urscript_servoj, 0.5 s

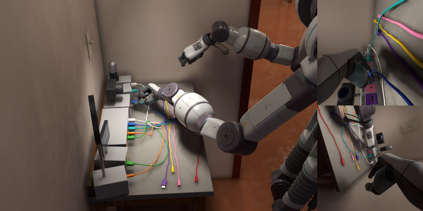R joints 1 33 10 120 30 -64 -43, 574 -445 150, 38 -46 -80, 77 64 0, 8, tips 21 38 153, 24 78 155, 8 54 93. L joints 43 4 -59 70 -22 -28 -3, 788 -207 42, 83 15 -53, -28 95 -17, 2, tips 17 -43 153, 24 -74 155, 9 -55 79. Torso joints 563. Base. Camera 327 1274 1084, 19 -80 -57, -98 -21 -4
servoj([0.0242, 0.5679, 0.1688, 2.0887, 0.5191, -1.1114, -0.7492]) # right
rq_move(238) # right
set_thumb([0.021, 0.038, 0.153]) # right
set_index([0.024, 0.078, 0.155]) # right
set_middle([0.008, 0.054, 0.093]) # right
servoj([0.7469, 0.0618, -1.0377, 1.2187, -0.3920, -0.4874, -0.0508]) # left
rq_move(252) # left
set_thumb([0.017, -0.043, 0.153]) # left
set_index([0.024, -0.074, 0.155]) # left
set_middle([0.009, -0.055, 0.079]) # left
set_torso([0.563])
set_base([0.000, 0.000, 0.0000])

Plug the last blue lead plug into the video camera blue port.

servoj([0.0257, 0.5681, 0.1684, 2.0887, 0.5187, -1.1120, -0.7488]) # right
rq_move(239) # right
servoj([0.7439, 0.0581, -1.0245, 1.2007, -0.4277, -0.4501, -0.0064]) # left
rq_move(255) # left
set_thumb([0.022, -0.062, 0.146]) # left
set_index([0.027, -0.055, 0.148]) # left
